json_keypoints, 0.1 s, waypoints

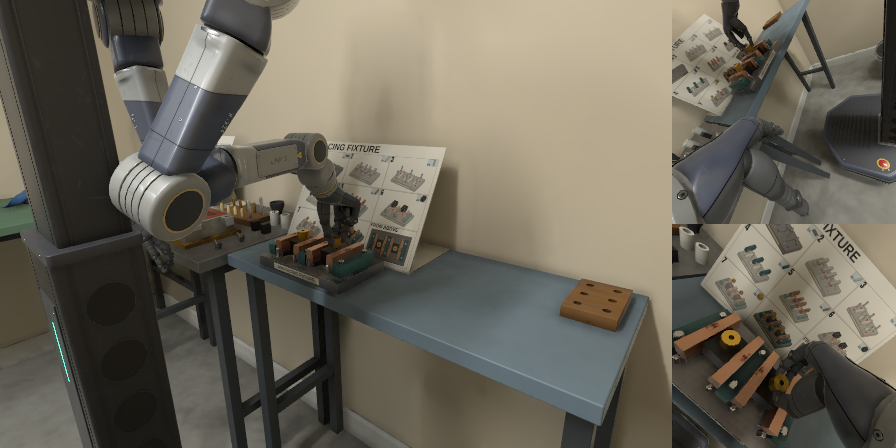R 352 -35 907, -1 1 -100, 98 20 0, 18, tips 14 31 124, 24 65 125, 5 63 125, -10 43 56, -22 42 50. L 53 322 837, 0 0 -100, -70 71 0, 96, tips 15 12 123, 21 -106 124, 4 -106 125, -13 -107 122, -28 -104 102. Base. Camera -251 -640 1203, 68 67 -30, 70 -72 -4
{"right": {"points": [352.9, -35.5, 1026.7, 333.7, -38.6, 906.7, 370.7, -31.0, 906.6], "thumb": [14.1, 31.4, 123.6], "index": [23.9, 65.5, 125.4], "middle": [5.3, 62.9, 124.8], "ring": [-10.3, 42.8, 55.6], "little": [-22.1, 41.7, 50.5]}, "left": {"points": [52.7, 321.8, 957.0, 12.2, 363.2, 836.9, 93.4, 280.3, 837.0], "thumb": [15.1, 12.0, 123.1], "index": [21.1, -105.7, 124.2], "middle": [4.0, -106.2, 125.3], "ring": [-12.5, -106.9, 121.5], "little": [-28.1, -104.4, 102.2]}, "base": [0.0, 0.0, 0.000]}

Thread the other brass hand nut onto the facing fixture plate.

{"right": {"points": [351.9, -31.9, 1026.7, 339.1, -32.2, 906.8, 362.1, -31.9, 906.6], "thumb": [16.6, 51.2, 116.7], "index": [22.3, 54.5, 122.3], "middle": [5.7, 50.8, 120.0], "ring": [-9.7, 41.5, 56.6], "little": [-21.7, 41.8, 50.3]}, "left": {"points": [52.5, 321.8, 957.0, 12.2, 363.3, 836.9, 93.4, 280.4, 837.1]}, "base": [-0.5, -0.1, 0.000]}
